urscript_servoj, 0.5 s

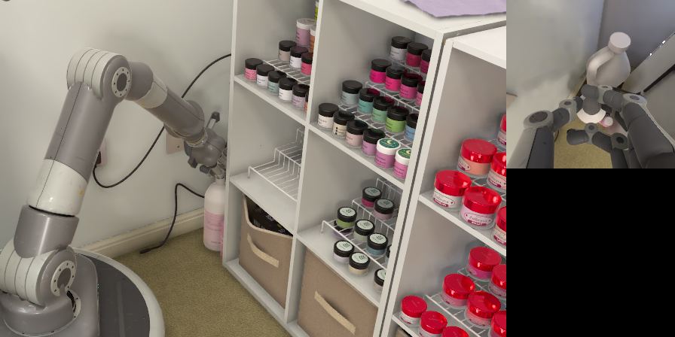R joints -54 31 -2 100 -16 14 104, 515 564 279, 42 44 -79, 73 -68 0, 27, tips 0 -25 177, 30 -6 165, 0 26 179, -30 -23 136. Torso joints 33. Camera 202 -1035 1247, 22 83 -51, 97 -22 6
servoj([-0.9367, 0.5479, -0.0278, 1.7424, -0.2856, 0.2382, 1.8083])
rq_move(209)
set_thumb([0.000, -0.025, 0.177])
set_index([0.030, -0.006, 0.165])
set_middle([0.000, 0.026, 0.179])
set_ring([-0.030, -0.023, 0.136])
set_torso([0.033])

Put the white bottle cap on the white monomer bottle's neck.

servoj([-0.8636, 0.5602, 0.0424, 1.7437, -0.2737, 0.2088, 1.7562])
rq_move(234)
set_thumb([0.000, -0.014, 0.174])
set_index([0.030, -0.005, 0.166])
set_middle([0.000, 0.010, 0.174])
set_ring([-0.030, -0.023, 0.137])
